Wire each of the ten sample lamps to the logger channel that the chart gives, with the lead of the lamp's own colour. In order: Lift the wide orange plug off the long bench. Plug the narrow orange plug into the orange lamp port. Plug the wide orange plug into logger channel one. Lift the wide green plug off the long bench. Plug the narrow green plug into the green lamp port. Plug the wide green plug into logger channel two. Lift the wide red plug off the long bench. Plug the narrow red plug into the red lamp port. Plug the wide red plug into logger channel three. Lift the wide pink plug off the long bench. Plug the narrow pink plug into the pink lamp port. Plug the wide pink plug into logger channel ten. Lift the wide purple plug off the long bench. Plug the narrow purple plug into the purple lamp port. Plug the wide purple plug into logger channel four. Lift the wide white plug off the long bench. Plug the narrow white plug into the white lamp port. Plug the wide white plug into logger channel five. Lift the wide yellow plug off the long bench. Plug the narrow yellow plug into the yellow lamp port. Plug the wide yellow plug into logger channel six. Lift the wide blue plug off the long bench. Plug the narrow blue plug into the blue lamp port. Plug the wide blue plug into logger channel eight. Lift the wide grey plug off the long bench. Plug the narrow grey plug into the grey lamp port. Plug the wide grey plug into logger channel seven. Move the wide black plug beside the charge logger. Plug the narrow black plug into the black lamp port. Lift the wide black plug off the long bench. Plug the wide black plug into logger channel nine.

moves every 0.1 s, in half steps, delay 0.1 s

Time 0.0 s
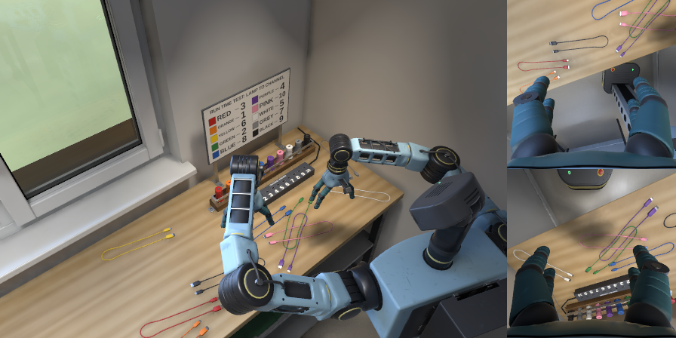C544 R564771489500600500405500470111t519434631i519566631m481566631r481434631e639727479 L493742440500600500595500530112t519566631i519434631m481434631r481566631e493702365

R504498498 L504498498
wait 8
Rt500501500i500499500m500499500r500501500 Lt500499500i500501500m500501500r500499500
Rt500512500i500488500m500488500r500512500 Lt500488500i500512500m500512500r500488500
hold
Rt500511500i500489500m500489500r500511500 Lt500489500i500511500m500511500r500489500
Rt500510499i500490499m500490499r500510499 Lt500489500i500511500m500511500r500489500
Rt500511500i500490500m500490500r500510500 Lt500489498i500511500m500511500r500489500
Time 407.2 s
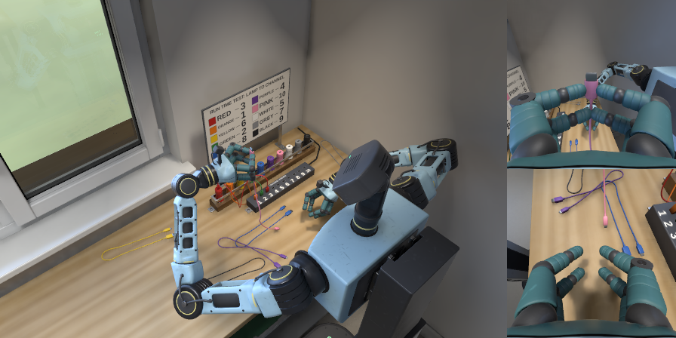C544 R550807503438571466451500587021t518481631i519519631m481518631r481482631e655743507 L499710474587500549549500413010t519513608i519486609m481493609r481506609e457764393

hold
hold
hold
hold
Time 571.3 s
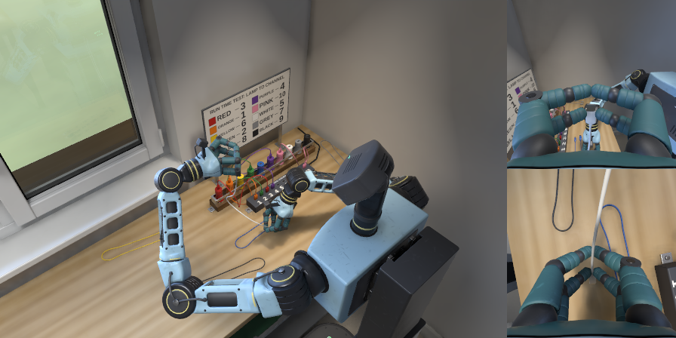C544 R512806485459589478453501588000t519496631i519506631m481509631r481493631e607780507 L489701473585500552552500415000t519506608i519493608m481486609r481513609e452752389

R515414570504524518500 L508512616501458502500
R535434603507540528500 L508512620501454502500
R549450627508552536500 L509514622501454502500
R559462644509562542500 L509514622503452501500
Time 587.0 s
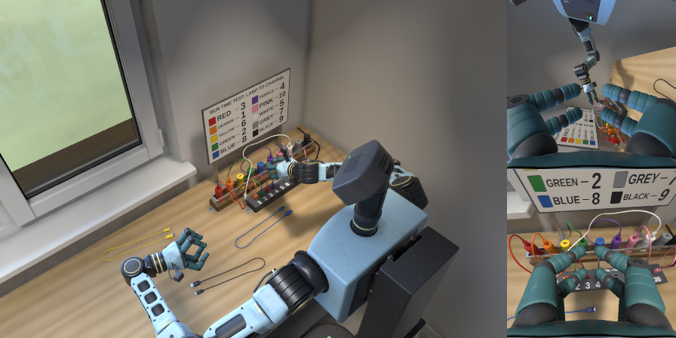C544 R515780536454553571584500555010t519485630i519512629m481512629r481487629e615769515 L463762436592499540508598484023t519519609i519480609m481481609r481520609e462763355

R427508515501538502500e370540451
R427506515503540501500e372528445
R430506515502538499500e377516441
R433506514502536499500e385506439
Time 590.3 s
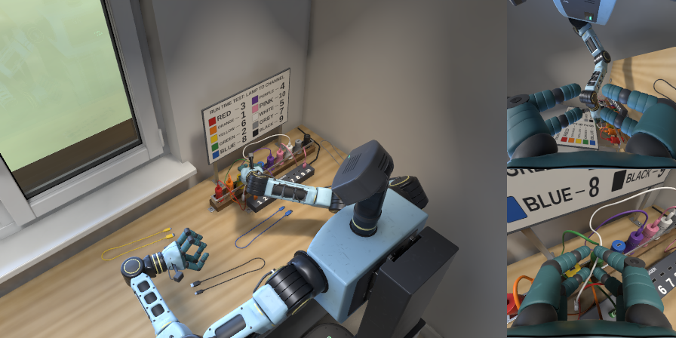C544 R493794546486552585599500516002t519492631i519510631m481510631r481491631e575781492 L463762436592499540508598484023t519519609i519480609m481481609r481520609e462763355

Rt500505500i500495500m500494500r500506500
Rt500505500i500495500m500493499r500506499
R504494498t500506500i500494500m500492499r500507499
R504490498t500505499i500493499m500492498r500508498
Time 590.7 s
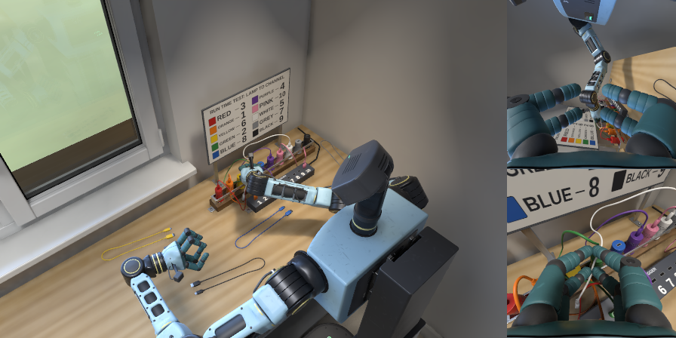C544 R493794546486552585599500516000t519495632i519508632m481508633r481492633e575781492 L463762436592499540508598484023t519519609i519480609m481481609r481520609e462763355

R503482496t500504498i500494498m500493497r500507498
R505474496t500508496i500488495m500487494r500513495
R504468494t500512494i500483492m500482491r500518491
R504466494t500513494i500482491m500480490r500519490
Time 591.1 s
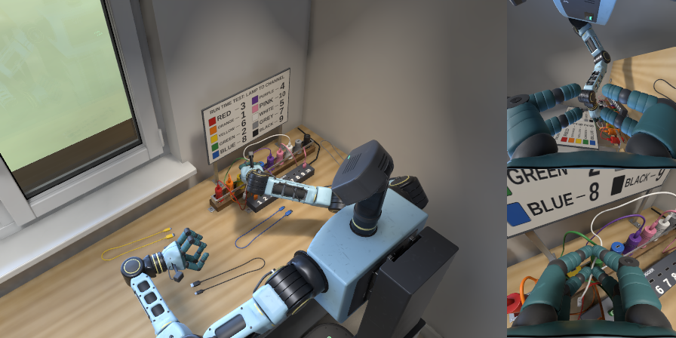C544 R493792546486552584599500516000t519496632i519507633m481508634r481493633e575781493 L463762436592499540508598484023t519519609i519480609m481481609r481520609e462763355

R504464494
R504466494m500480490
R505470496
R503478496
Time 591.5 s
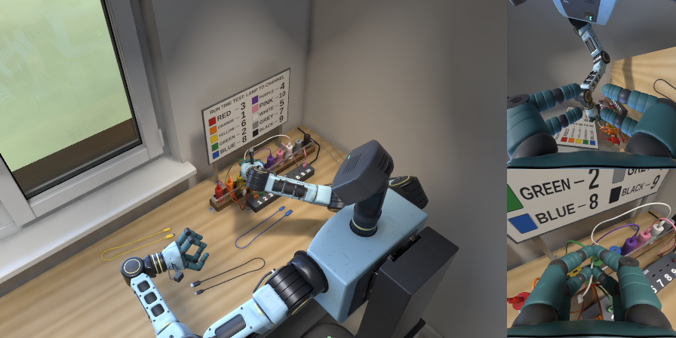C544 R493786545486552584599500516000t519497632i519507633m481507633r481494633e574780493 L463762436592499540508598484023t519519609i519480609m481481609r481520609e462763355

Rr500518491
hold
R504496498
hold
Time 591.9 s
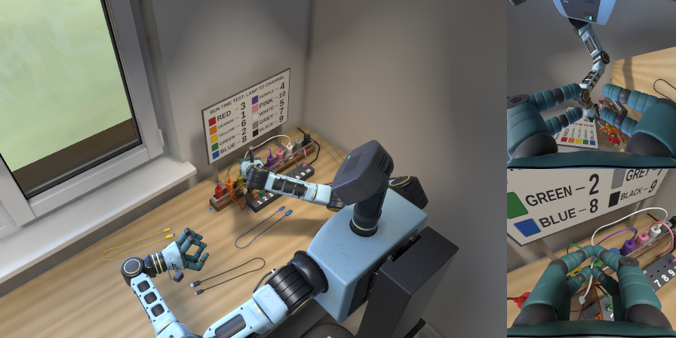C544 R493784545486552584599500516000t519497632i519507633m481507633r481494633e574779493 L463762436592499540508598484023t519519609i519480609m481481609r481520609e462763355

hold
hold
hold
hold
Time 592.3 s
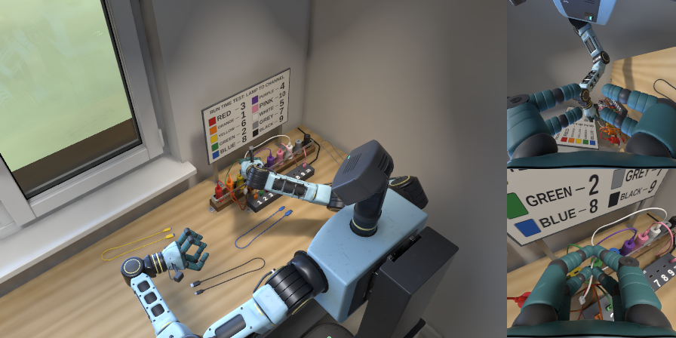C544 R493784544486552585599500516000t519497632i519507633m481507633r481494633e574779493 L463762436592499540508598484023t519519609i519480609m481481609r481520609e462763355

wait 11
R503496501
R502492499
R504486498
R505480497503498501500
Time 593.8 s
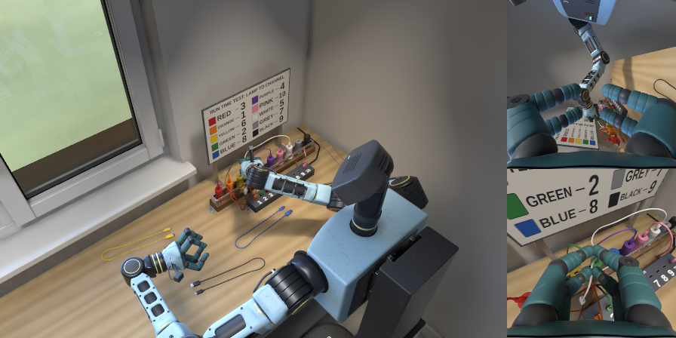C544 R493784545486552585599500516000t519497632i519507633m481507633r481494633e574779493 L463762436592499540508598484023t519519609i519480609m481481609r481520609e462763355

R505470497
R507462497504498500500e499490512
R506452495504498500500e495486513
R508446494504498500500e495484513
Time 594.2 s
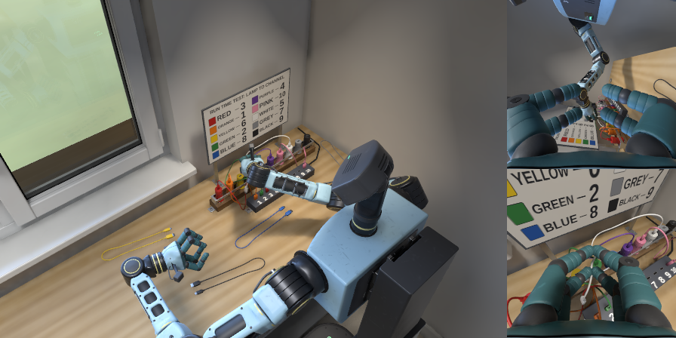C544 R493780544485551585599500517000t519497632i519507633m481506633r481494633e574778494 L463762436592499540508598484023t519519609i519480609m481481609r481520609e462763355

R508440494505496502500e495484513
R510438493505494502500
R512436492508492503500
R515436490508490503500
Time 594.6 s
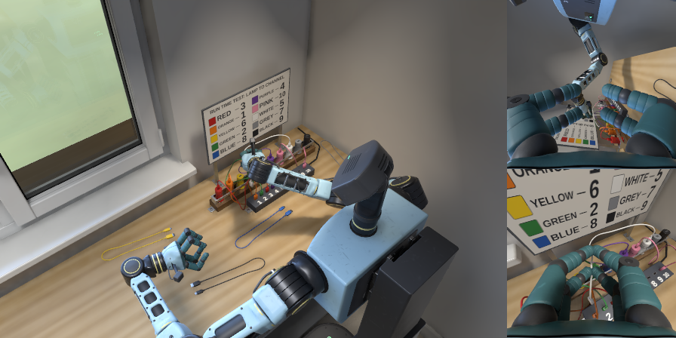C544 R494772543483548586598500519000t519497632i519507633m481506633r481494633e573776496 L463762436592499540508598484023t519519609i519480609m481481609r481520609e462763355

R519436489508488503500
R522434485510486502500
R527436483511480504500
R531440481511476504500e534502526
